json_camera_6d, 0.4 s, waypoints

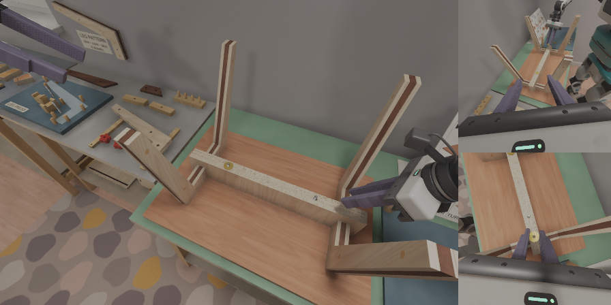R 283 104 484, -29 34 90, 75 -51 43, 25. L -288 -160 377, 82 35 45, 3 76 -64, 66. Base. Head 0 50. Camera 595, 0 -65 -76
{"right": {"position": [0.283, 0.104, 0.484], "rotation": [-0.601, -0.792, 0.106, 0.746, -0.509, 0.429], "gripper": 0.025}, "left": {"position": [-0.288, -0.160, 0.377], "rotation": [0.573, -0.541, -0.616, 0.031, 0.765, -0.643], "gripper": 0.066}, "base": [0.000, 0.000, 0.000], "head": [-0.001, 0.868]}

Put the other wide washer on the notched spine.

{"right": {"position": [0.228, 0.087, 0.514], "rotation": [-0.330, -0.921, 0.205, 0.930, -0.281, 0.236], "gripper": 0.000}, "left": {"position": [-0.288, -0.160, 0.377], "rotation": [0.572, -0.542, -0.616, 0.030, 0.765, -0.644], "gripper": 0.066}, "base": [0.000, 0.000, 0.000], "head": [-0.004, 0.867]}
